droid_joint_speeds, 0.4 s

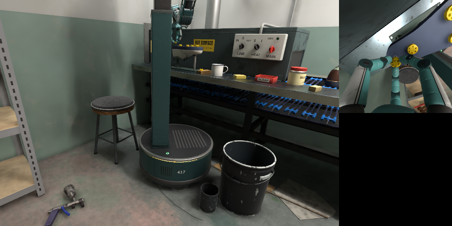R joints -98 29 86 -18 -79 -154, 45 508 903, 0 0 -100, -35 -94 0, 22, tips 0 -19 152, 16 9 152, -17 10 152. Torso joints 703. Base. Camera -197 -1219 910, 11 93 -35, 99 -11 3

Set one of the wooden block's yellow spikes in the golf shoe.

[0.00, -0.02, -0.07, -0.01, 0.09, 0.03, 0.95, 0.000, 0.000, 0.000, 0.000, 0.000, 0.000, 0.000, 0.000, 0.000, 0.000, 0.000, 0.000, 0.000]
